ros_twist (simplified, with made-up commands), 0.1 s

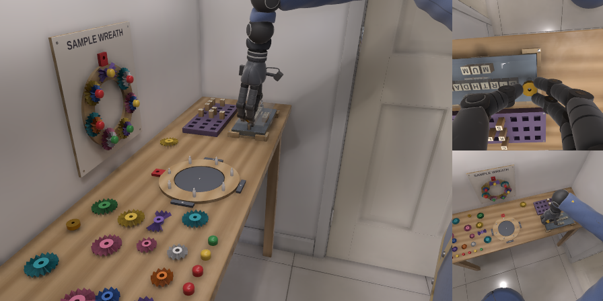R 758 -385 76, 9 1 -100, -17 98 -1, 15, tips 0 -19 176, 15 19 178, -15 18 178. Base. Camera 218 540 478, 51 -74 -45, -83 -56 0

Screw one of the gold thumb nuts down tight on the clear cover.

twist: {linear: {x: -0.006, y: -0.003, z: 0.005}, angular: {x: -0.03, y: -0.01, z: -1.70}}
gripper: {position: 0.001}
thumb: {thumb_x: 0.000, thumb_y: 0.000, thumb_z: 0.000}
index: {index_x: 0.000, index_y: 0.000, index_z: 0.000}
middle: {middle_x: 0.000, middle_y: -0.011, middle_z: -0.001}
cmd_vel: {linear: {x: 0.000, y: 0.000}, angular: {z: 0.00}}
